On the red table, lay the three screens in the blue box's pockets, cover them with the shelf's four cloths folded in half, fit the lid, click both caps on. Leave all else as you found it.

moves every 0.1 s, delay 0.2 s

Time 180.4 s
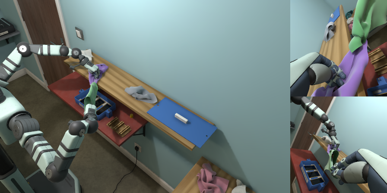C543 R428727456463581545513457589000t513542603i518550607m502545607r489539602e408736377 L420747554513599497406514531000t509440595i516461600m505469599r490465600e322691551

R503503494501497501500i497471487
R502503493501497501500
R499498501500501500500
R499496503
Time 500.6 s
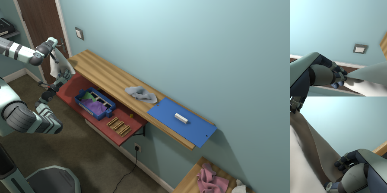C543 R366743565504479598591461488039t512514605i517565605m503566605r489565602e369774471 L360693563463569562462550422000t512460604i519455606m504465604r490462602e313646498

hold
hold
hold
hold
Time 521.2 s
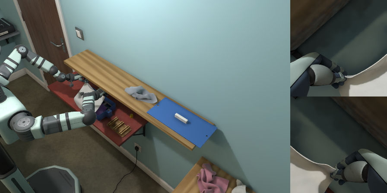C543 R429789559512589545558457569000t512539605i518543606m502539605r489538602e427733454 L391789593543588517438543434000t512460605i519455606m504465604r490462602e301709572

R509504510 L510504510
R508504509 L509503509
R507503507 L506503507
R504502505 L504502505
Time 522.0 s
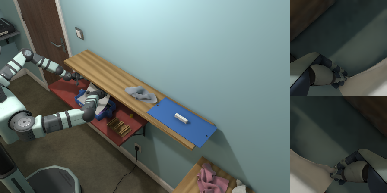C543 R436793567512588545558457569000t512539605i518543606m502539605r489538602e424735461 L398793601543588517438543434000t512460605i519455606m504465604r490462602e308715571

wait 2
R500500500 L500499500
R501500501 L501500501
R501501502501500500500 L502501501
R503502503e497509505 L503502502501500499500
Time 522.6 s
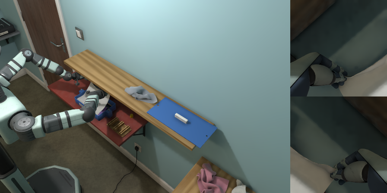C543 R437793568512588545558457569000t512539605i518543606m502539605r489538602e424735461 L398793602543588517438543434000t512460605i519455606m504465604r490462602e308715571

R505504504501500499500 L505503504
R506504505 L506505506501500499500
R506504506501500499500 L506505507501500499500
R506504507502500499500 L506505507501500499500
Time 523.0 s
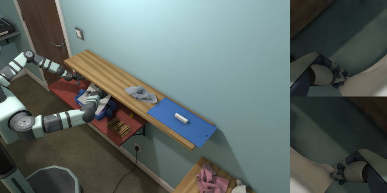C543 R438794569512588546557456569000t512539605i518543606m502539605r489538602e423737462 L400794603544588518439544435000t512460605i519455606m504465604r490462602e310717571

R506505507 L506505506501500499500
R507505506501500499500 L506505506502500498500
R507504506501500498500 L506504506
R506504506 L506504506
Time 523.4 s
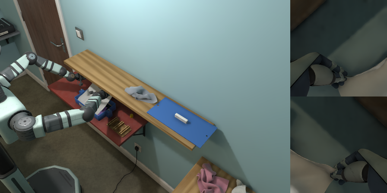C543 R441797573513587548557454568000t512539605i518543606m502539605r489538602e422740465 L403797607545587519439546435000t512460605i519455606m504465604r490462602e312721570

R505503506 L505504506
R504502504501500500500 L504502504501500499500
R502501502 L502501502
L500500501
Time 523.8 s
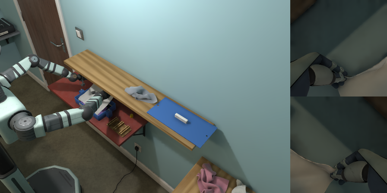C543 R444799576515586548556453568000t512538605i518543606m502539605r489538602e419742469 L406799610546586520440547436000t512460605i519455606m504465604r490462602e315725569

R499499499
R499499499 L499499499
hold
hold
R500499499
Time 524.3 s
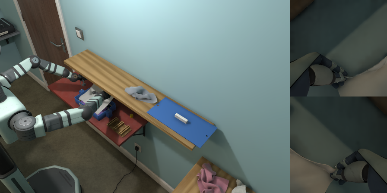C543 R445800577514586549556452567000t512538605i518543606m502539605r489538602e418742470 L407800611547586521440548436000t512460605i519455606m504465604r490462602e316726569

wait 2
R499499499501500499500
R500498499 L500499500501500499500
R501497500502500498500 L500498500502500498500
R502496501504501497500 L500497500503500498500
R501496501505500496500 L500497500503500497500
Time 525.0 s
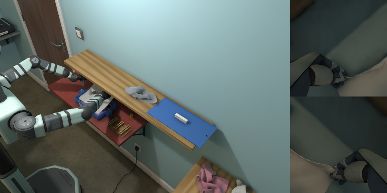C543 R445800577515586550556451567000t512538605i518543606m502539605r489538602e418743470 L407800611547585521440549436000t512460605i519455606m504465604r490462602e316726568

R502495502505500496500 L501497500504500496500
R503495503505500496500 L501497501504500495500
R503495503506500495500 L502496501504500495500
R502495502506500495500 L501497501504500496500
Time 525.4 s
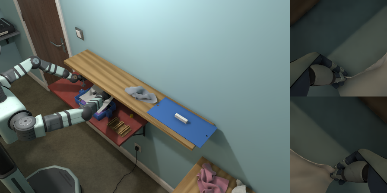C543 R447798578520581555553444564000t512538605i518543606m502539605r489538602e418744470 L408799612551582525442554439000t512460605i519455606m504465604r490462602e316727568

R502495502506500495500 L501497500504500496500
R502495502505500496500 L501497500504500496500
R502496501504500497500 L501497500504500497500
R501497500503500497500 L500498500503500498500
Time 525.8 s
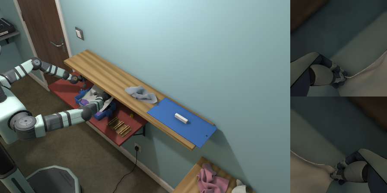C543 R449796580525575561549435558000t512538605i518543606m502539605r489538602e417746472 L409798613556577530446562442000t512460605i519455606m504465604r490462602e317730568

R500497500502500498500 L500499499
hold
L499498499500500499500
hold
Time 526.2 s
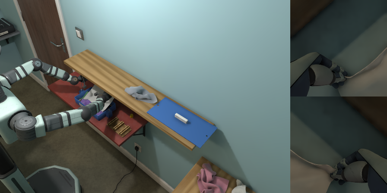C543 R450795581528571565547431556000t512538605i518543606m502539605r489538602e416748472 L410797613558574533448565445000t512460605i519455606m504465604r490462602e318731568

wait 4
L499499499
R499498498
hold
hold
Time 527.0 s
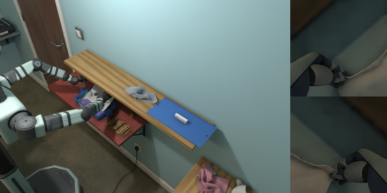C543 R450795581528571565547431555000t512538605i518543606m502539605r489538602e416748473 L410797613559574533448566445000t512460605i519455606m504465604r490462602e318731568

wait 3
R499499498
R497500497499500501500 L498499498500500501500
R496500495 L497499496499500501500
R495500494498500502500 L496499495498500501500
R493502492496500503500 L495499494498500502500
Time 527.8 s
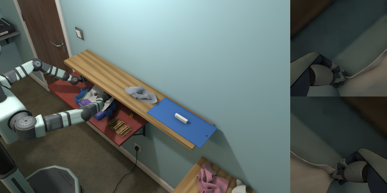C543 R449795581528572564547432556000t512538605i518543606m502539605r489538602e416747472 L410797613558574533448565445000t512460605i519455606m504465604r490462602e318731568

R492502491496500503500 L494498493498500503500
R492502490496500503500 L494499493497500503500e495496503
R492503490496500504500e505500493 L494500493497500503500e496498504
R491503491496499504500 L493500492497500503500
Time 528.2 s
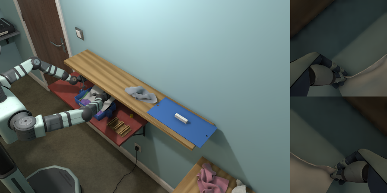C543 R447796578525575561549436559000t512538605i518543606m502539605r489538602e418745469 L408797611556577531446562443000t512460605i519455606m504465604r490462602e316728568

R491503490495499504500 L493501491497500503500
R492501490496500503500 L492501491497500503500
R492502490496500503500 L491501492496500503500
R491503491496500504500 L492502491496500504500
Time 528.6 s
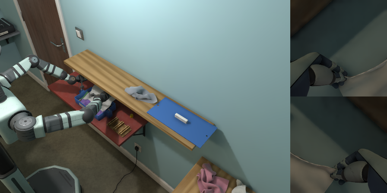C543 R443798574520581556552443563000t512539605i518543606m502539605r489538602e421743466 L405798607552581527443557440000t512460604i519455606m504465604r490462602e314725570

R492503491496500503500 L492503490497500504500
R492503490496500503500 L492503491497500503500
R491502490496500503500 L491503491496500503500
R491502491496500503500 L491503491496500503500
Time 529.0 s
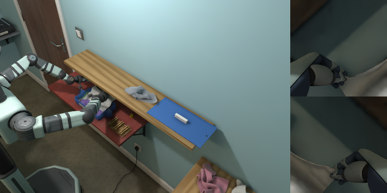C543 R440799570516585551555449566000t512539605i518543606m502539605r489538602e423741463 L402799604548585523441550437000t512460604i519455606m504465604r490462602e312722570

R492503491497500503500 L492503491497500503500
R492503491497500502500 L492503491498500503500
R492503491497500502500 L492503491498500503500
R493502492497500502500 L493502492497500502500
